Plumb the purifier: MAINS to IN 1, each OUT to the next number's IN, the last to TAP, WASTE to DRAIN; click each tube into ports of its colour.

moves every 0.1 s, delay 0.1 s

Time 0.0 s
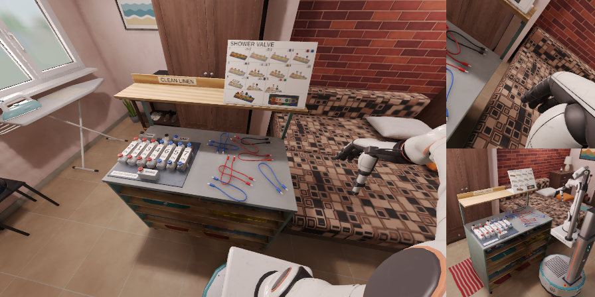C544 R622618340500600499523501597136t521485675i530648677m506649678r482650673l460647646e539536245 E514543

hold
B500504501
B500513502
B500525504
R497499500 B500537505
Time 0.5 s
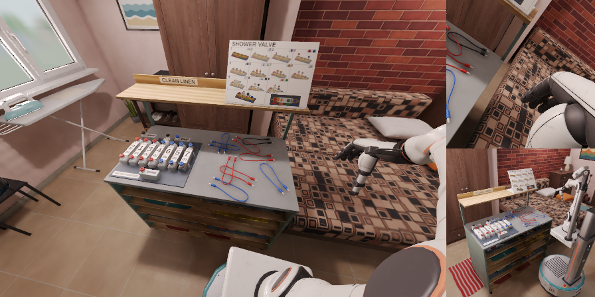C544 R622618340500600499523501597136t521485675i530648677m506649678r482650673l460647646e538536245 E513543

B500549507
B500557508
B500561509
B500563509
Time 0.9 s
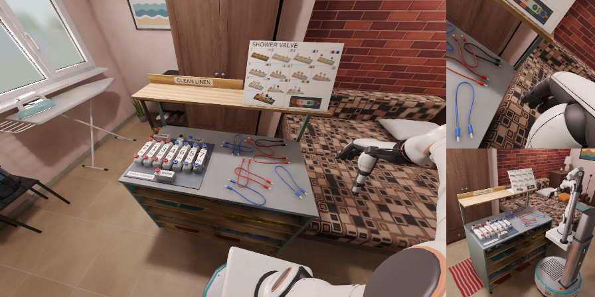C544 R622618340500600499523501597136t521485675i530648677m506649678r482650673l460647646e539536245 E514543

B500563510
B500561509
B500555508
B500547507
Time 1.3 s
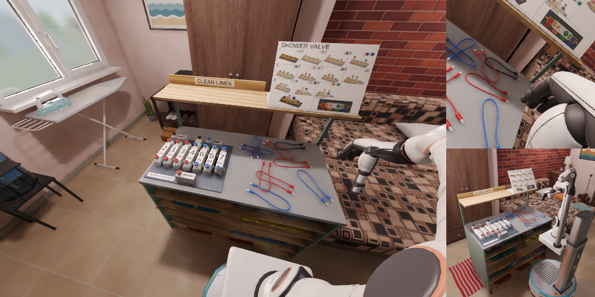C544 R622618340500600499523501597136t521485675i530648677m506649678r482650673l460647646e542536244 E514543

B500536506
B500524504
B500512502
hold
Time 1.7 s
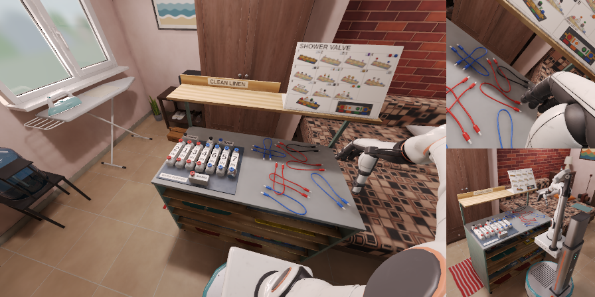C544 R622618340501600499523501597136t521484675i530648677m506649678r482650673l460647646e540536244 E514543

hold
hold
hold
hold
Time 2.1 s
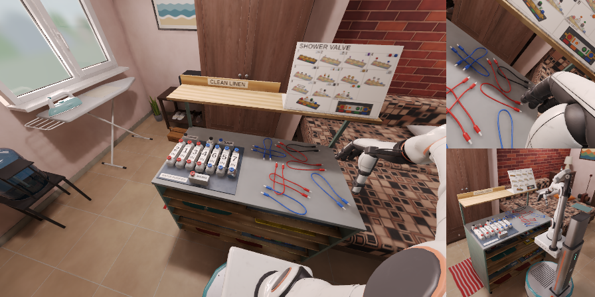C544 R622618340500600499523501597136t521485675i530648677m506649678r482650673l460647646e539536245 E514543

R500503500e500503500
R500510500e500511500
R500518499e500518500
R500523499e500521500
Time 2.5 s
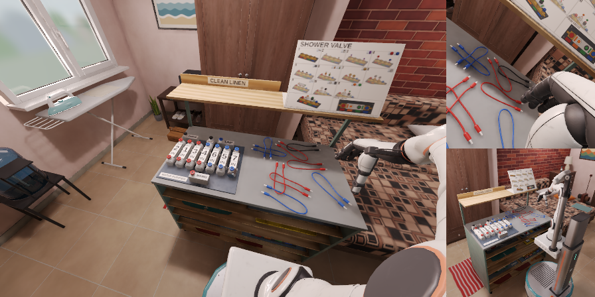C544 R622618340500600499523501597136t521484675i530648677m506649678r482650673l460647646e539535245 E514543

R500522500e500521500
R500518500e499521499
R500510500e499514499
hold
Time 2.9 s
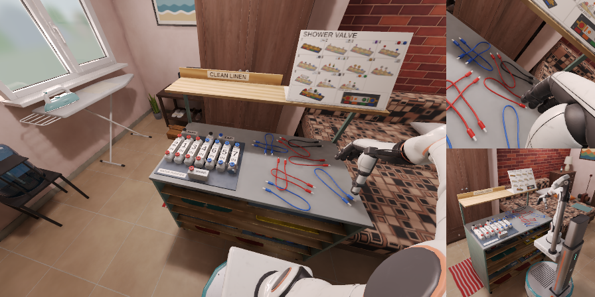C544 R622618340500600499523501597136t521484675i530648677m506649678r482650673l460647646e539535245 E514543

hold
hold
hold
hold
Ri499500500m500497500
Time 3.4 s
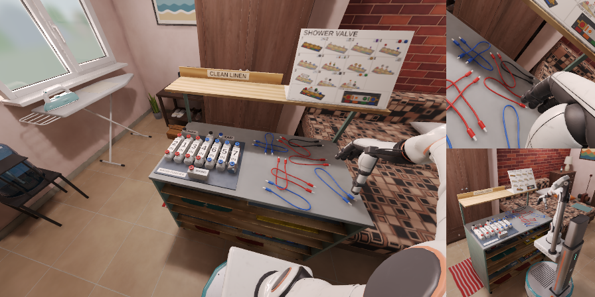C544 R622618340500600499523501597136t521484675i530648677m506649678r482650673l460647646e539536245 E514543

Ri497500500m500473498r500485502l500497502
Ri494500500m501438479r501441491l502469509
Ri493500499m502424446r502416458l509424494
Rm503445439r503430425l510414454
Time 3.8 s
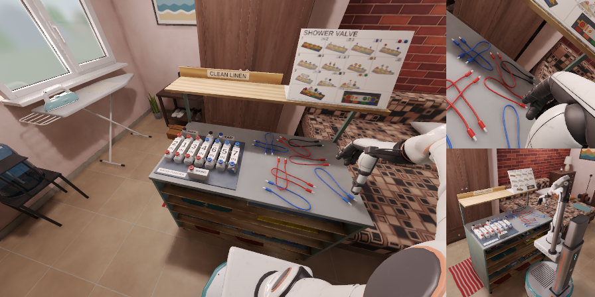C544 R622618340500600499523501597110t521484675i524647677m507585654r483588661l464608655e539536245 E514543

Rm502477457r502469435l506446436
Rm501495484l501486452
Rm500499491r501500492l500501478
Ri500501500m500500494r501500497l501502491
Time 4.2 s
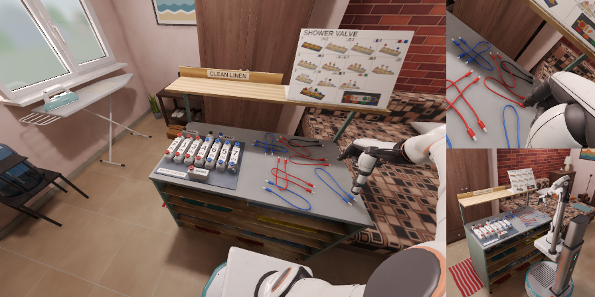C544 R622618340500600499523501597097t521484675i522643678m509562610r486557596l469555589e539536245 E514543

R498504503t500506501i500496500m500500495l501501495
R495512510t500511501i500490500
R492523518t500513501i500488500
R489532525t500513500i500489499
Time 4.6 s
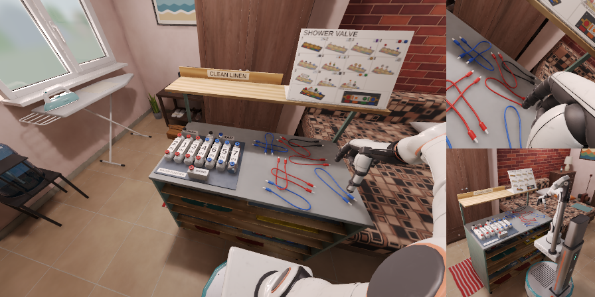C544 R620622343500600499523501597084t522493676i522635678m509562606r486557594l470556585e540536245 E514543

R487538529t500512500i500488500
R486541532t500512500i500488500
R487535527502505499500t500513500i500486499
R491523517504513499500t500512500i500488493
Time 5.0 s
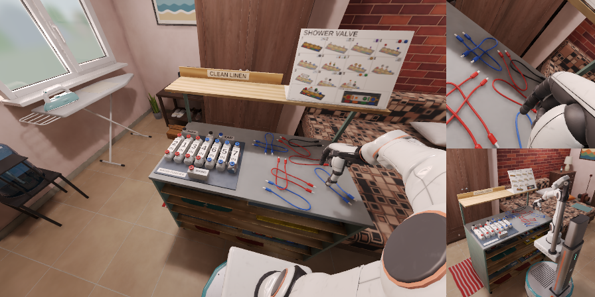C544 R615638356500600498523502597061t522508677i522620678m509562605r486557594l470556585e547535251 E514543

R495512509505518498500t500510499i500488486
R497508505505517498500t500509494i501488481
R497505504504513499500t500510486i502489486
R497504503503510499500t501509484i502490493
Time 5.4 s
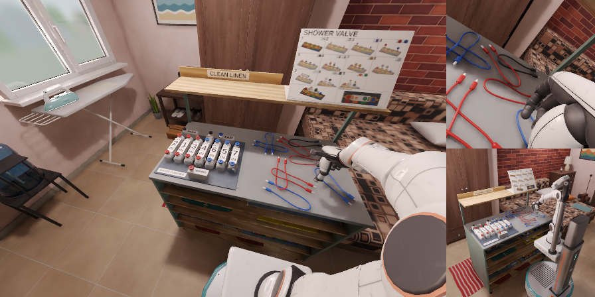C544 R613644360502600503545496589037t522523673i523601660m509562605r486557594l470556585e547535251 E514543

R498504502503510499500t500503491i501498499
R498504502503510499500t501506491i500496500
R499503502502510499500t501510494
R498503502502510499500t500506500i501493498m500500499r500500499l500500499
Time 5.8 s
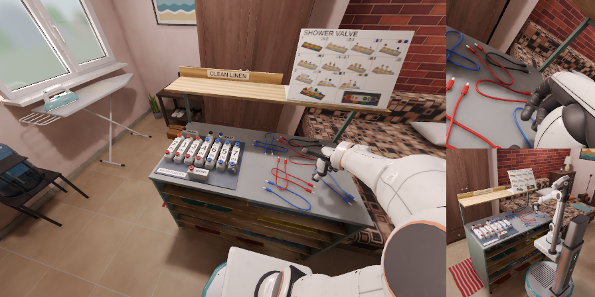C544 R612646362504600507559492580023t523534656i524594657m509562605r486557594l470556585e547536250 E514543

R498503502502510499500t500497500i500499500m500500501r499500500l501500500
R499503502503510499500t501499499m500500501
R499504502502510499500t501500497m500500501
R499504502502510499500t501503498
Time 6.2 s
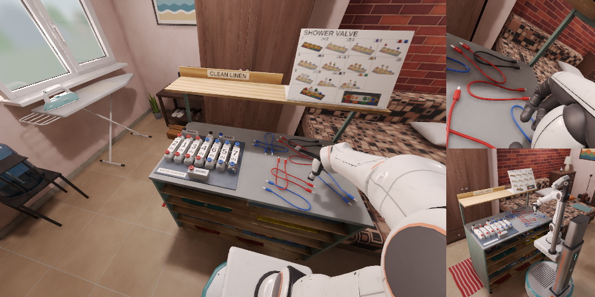C544 R612648363506599510570489570021t524535655i524593657m509562606r486557594l470556585e547536251 E514543

R499503503502511499500t500506498i500496498
R498504503503514499500t501516495i502487494m500500496r500501497l500500497
R497505504504517499500t500503500i500501500m500501500r501500500l500499500
R497506504505520499500t500503499i500498499m500500499r500500499l500500499
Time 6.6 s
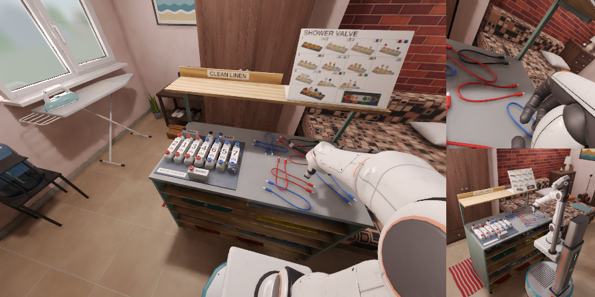C544 R611649364510599512583485554006t524546652i526586653m509561603r486557592l470555583e548536253 E514543

R497507505505523498500t500494503i499507503m500500502r500500502l500500502
R496509506506527498500m500500501r500500501
R495510507506528498500
R495510506506529498500t500499500
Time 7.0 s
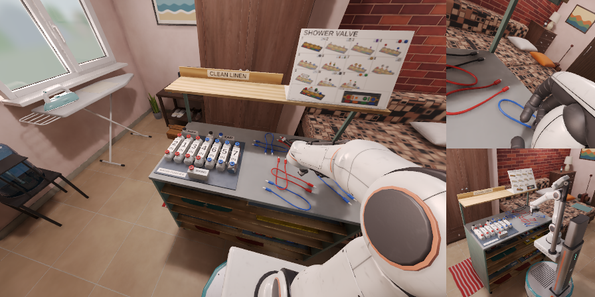C544 R610653367518597517596479518015t524541655i525593656m509562605r486557594l469555585e550537264 E514543

R496510506506529498500
R496510506505528499500
R495510506505528499500
R495510506506529499500
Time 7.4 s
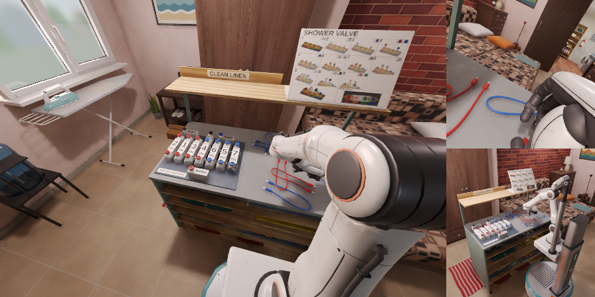C544 R609656370528595516594476475016t524540655i525593656m509562605r486557594l469555585e550541282 E514543

R495510506506529499500
R496510506506528499500
R496510507506528499500
R496510507506528500500
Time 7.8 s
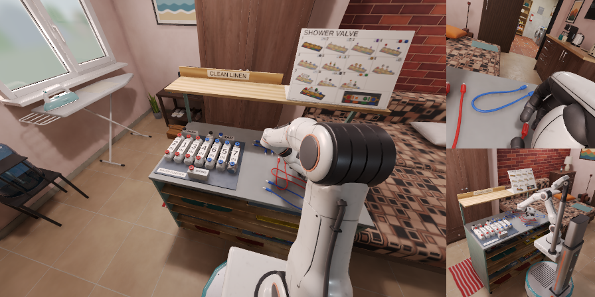C544 R607659373536593512577478440016t524540655i525593656m509562605r486557594l469555585e550547295 E514543

R497510507506528500500
R497510507506528499500
R497511508506528499500
R497510509506527500500
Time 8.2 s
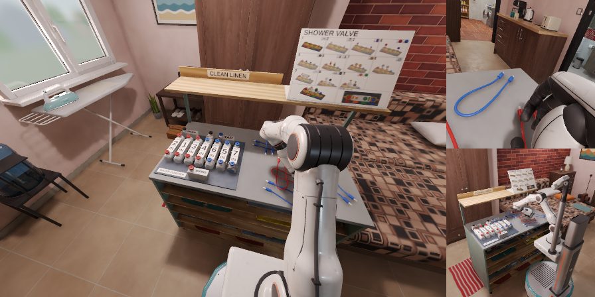C544 R606664376542591503540484410016t524540655i525593656m509562605r486557594l469555585e553561313 E514543

R497511509507528500500
R498511510507528499500
R498512512507528499500
R500512514506525500500
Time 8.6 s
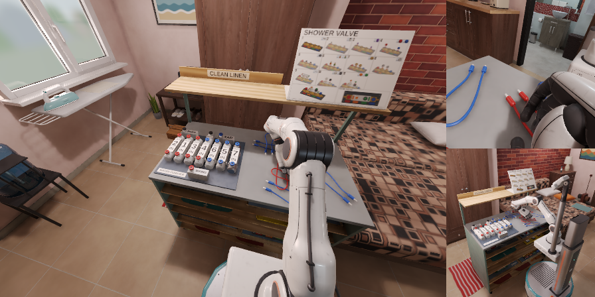C544 R604669380544589493498493400016t524540655i525593656m509562605r486557594l469555585e558575324 E514543

R504510516505519500500
R507507515504511500500
R506503509
R503500502501500501500
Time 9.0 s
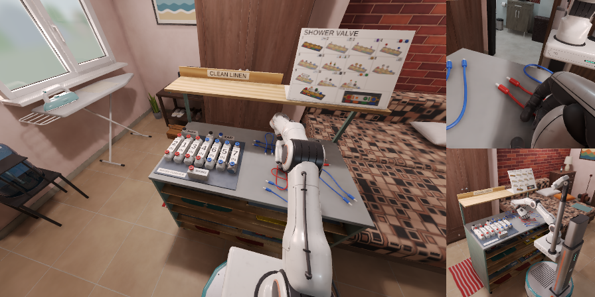C544 R605673386543590489478498402016t524540655i525593656m509562605r486557594l469555585e562586329 E514543

hold
hold
hold
hold
hold
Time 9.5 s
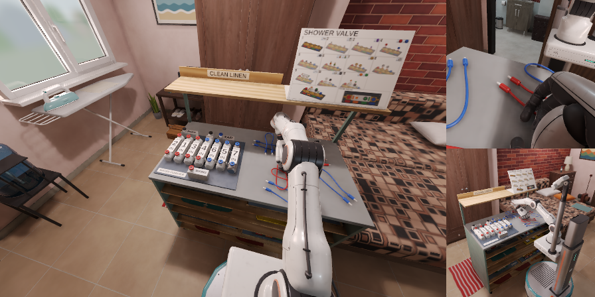C544 R606672386543590489479498402016t524540655i525593656m509562605r486557594l469555585e562586329 E514543

R501498499
hold
hold
hold
R499499489t500503500i500497500
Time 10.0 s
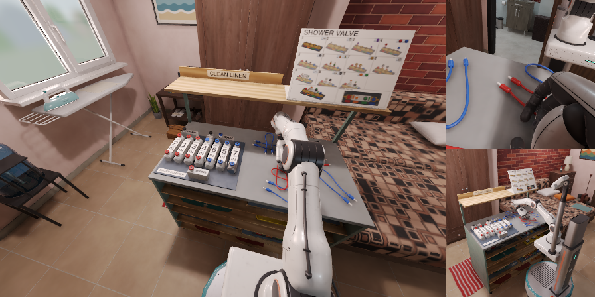C544 R606672386543590489479498402016t524540655i525593656m509562605r486557594l469555585e562586329 E514543

R497498477t500506498i500495498m500500499r500500499l501500499
R496496466t500502500i500498500m500500501r499500500l501500500
R495495458500501500500t501504498i501496498m500500499r500500499l501500499
R497494451500503500500t501510497i502490496m500500496r500500496l500501497
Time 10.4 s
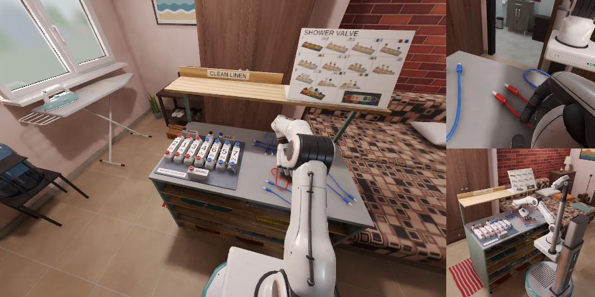C544 R605672375543590490479499402010t524544654i525590656m509562605r486557594l470555584e562576324 E514543

R499493448500507501500t500499500i500499500m500500501r500501500l501500500
R505490449500512501500t499496502i499504502m500500502r500500501l500500501
R511488458500516501500
R516489485500517501500r500500501
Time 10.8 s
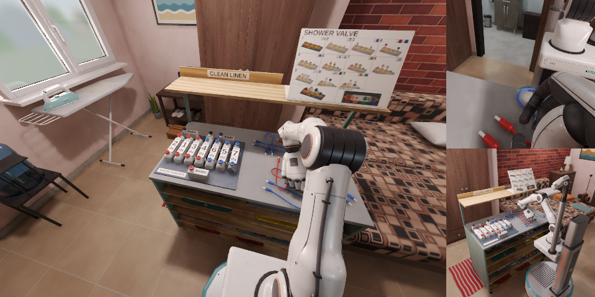C544 R605668354542590486468501405009t524545654i525589656m509562605r486557593l470556584e562561311 E514543

R518494513499515501500
R516502523499511501500
R513508520499507500500
R510509513500504500500
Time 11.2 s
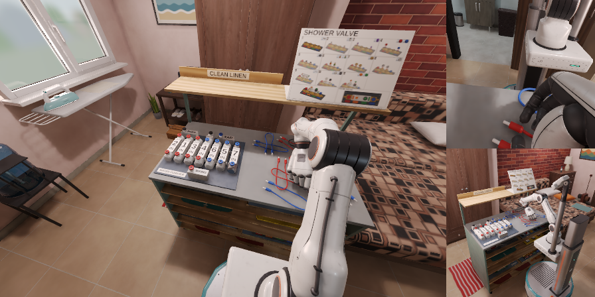C544 R612667358537590478450500413011t524544654i525590656m509562605r486557594l470556584e569565314 E514543

R507509509
R504505504
hold
hold
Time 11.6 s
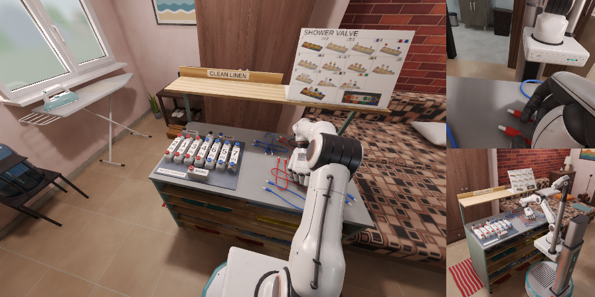C544 R614670361536590477448499415011t524544654i525590656m509562605r486557594l470556584e572572318 E514543

hold
R500496500502502502500
R501493500503505504500
R503498499503504504500
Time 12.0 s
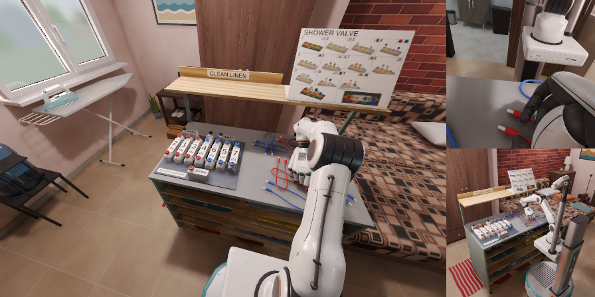C544 R614669361534591478446500416011t524544654i525590656m509562605r486557594l470556584e572571318 E514543

R504506497
R504511496
R504510497
R503508497
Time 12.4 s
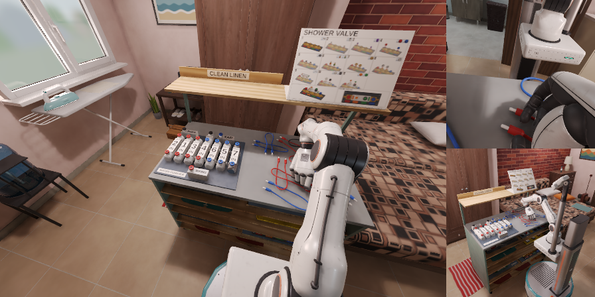C544 R616672361531593479444500417010t524544654i525589655m509562605r486557594l470556584e574572317 E514543

R502507497
R502507498i499501502
Ri499502503
Ri499502504
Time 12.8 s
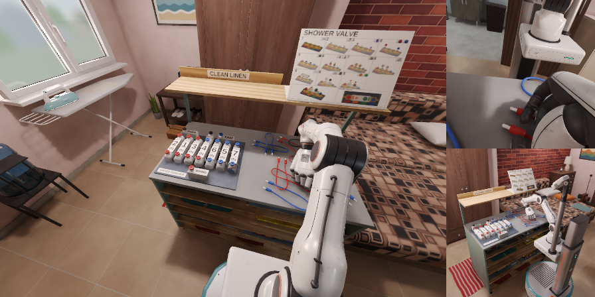C544 R616673360530593478444499417010t524544654i525588654m509562605r486557594l470556584e575573318 E514543

Ri499503504
hold
R501504499i498504504
R500499499501500499500i498505504
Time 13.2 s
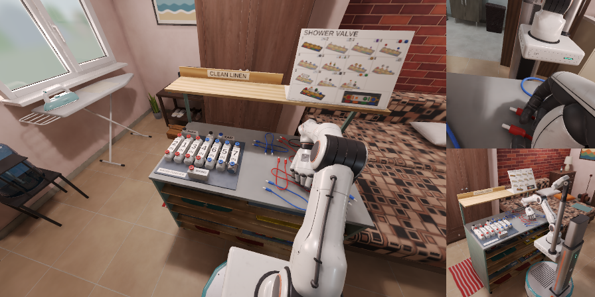C544 R616672361530593478444498417010t524544654i525588656m509562605r486557594l470556584e575573318 E514543

R499495500
R498492500501500500500
R498492500i500501500
Ri500498498
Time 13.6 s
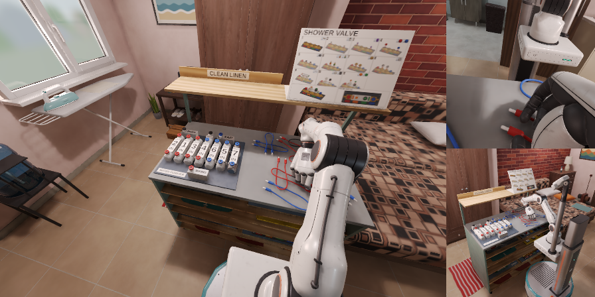C544 R615670361530593478443498418012t524544654i524592659m509562605r486557594l470556584e575572317 E514543

Ri501498497
hold
Ri500499499
hold
R499500499
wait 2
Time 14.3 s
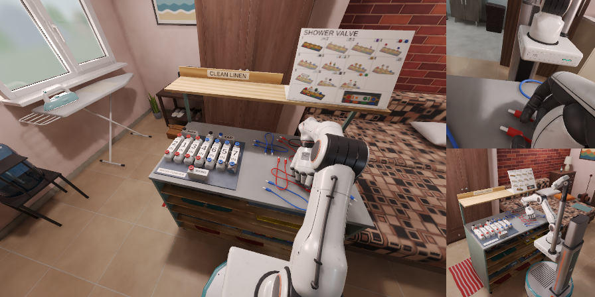C544 R615670361530593478443499418011t524544654i525590656m509562605r486557594l470556584e574572317 E514543

hold
R502489497499500498500t500495500i499505500
R504481496499499496500t500489501i499510500
R505483502499499494500t496485508i497514508
R506492509499500495500t495486515i497516518
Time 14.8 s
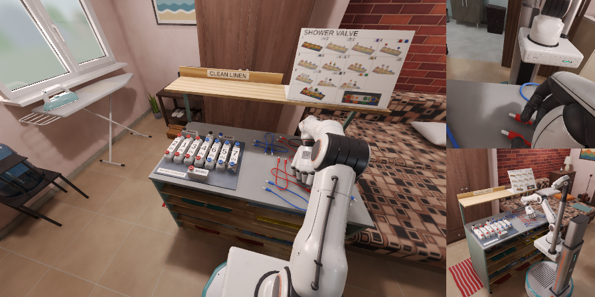C544 R616666360533592478444500417018t524539655i524595657m509562605r486557594l470556584e574570316 E514543

R505500513499500497500t498487517i498508515
R504503511i500505509
R502503506t501495506
Rt500496502
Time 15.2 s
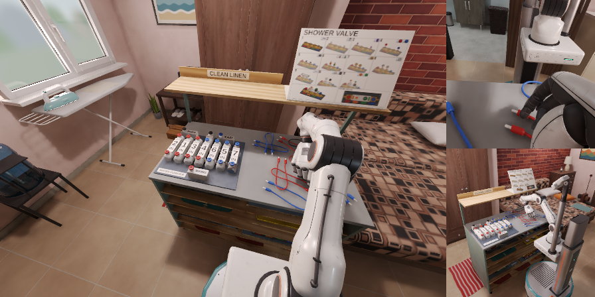C544 R618665365537590476444501417044t521521674i521611675m509562605r486557594l470556584e574575319 E514543

Rt500501500
Rt501502499
hold
R500502500
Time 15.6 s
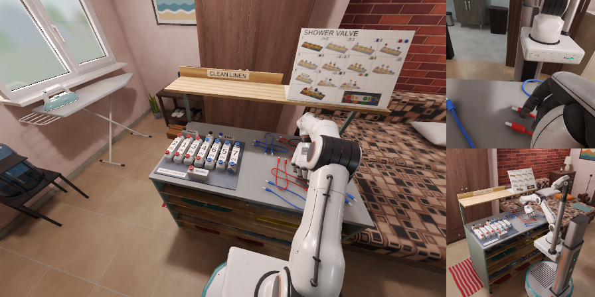C544 R618665365537590477444501417044t521521674i521611676m509562605r486557594l470556584e574575320 E514543

R501505500500501500500
R501507499
R500506499t498500500
hold
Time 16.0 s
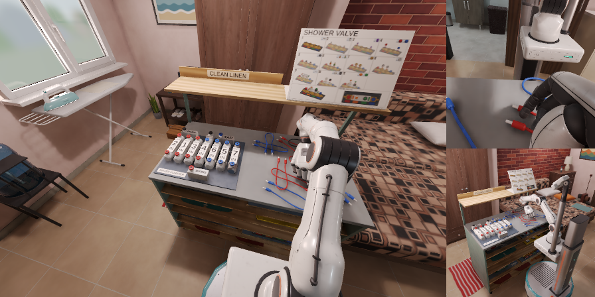C544 R619667365537590476444501417044t522521674i521611676m509562605r486557594l470556584e574576320 E514543

R500500499t499500500
hold
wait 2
R500502499
R500504499
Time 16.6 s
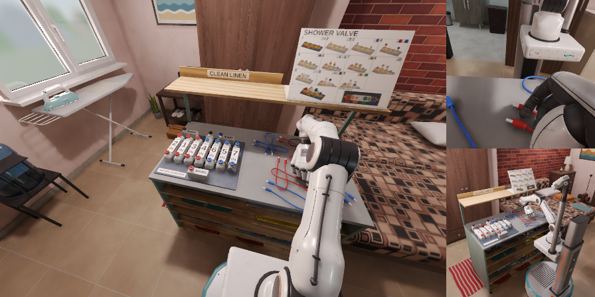C544 R619668365537590476444501417043t520522674i521611676m509562605r486557594l470556584e574576320 E514543

R500505499
R500499499
Rt498500500
Rt500500501
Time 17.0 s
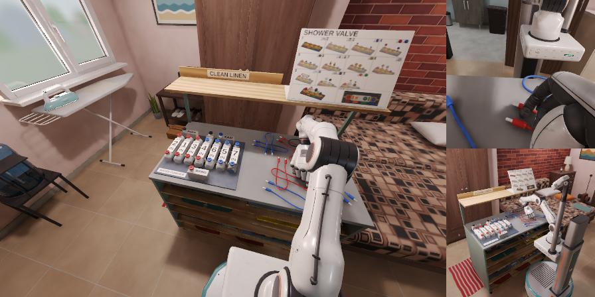C544 R619669365537590476444501417043t520521674i522611676m509562605r486557594l470556584e575577321 E514543

hold
Rt499500500
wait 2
R498499496t499501499
R496499493
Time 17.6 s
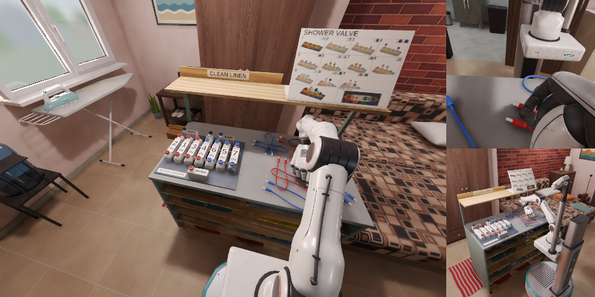C544 R619669365537590476444501417044t519521674i521611676m509562605r486557594l470556584e574577320 E514543

R494499490t501501499
R492499489t501499501i500501500
R492499489
R493498490t501499501
